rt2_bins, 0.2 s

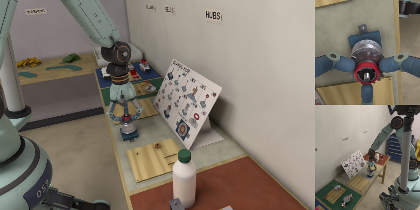R 281 215 78, 0 0 -100, -93 36 0, 38, tips 0 -28 132, 23 13 132, -24 13 132. Base. Camera 426 -438 490, -3 87 -48, 100 0 -6

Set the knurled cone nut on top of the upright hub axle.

0 128 128 132 128 128 128 186 128 128 128 128 128 128 128 128 128 128 128 128
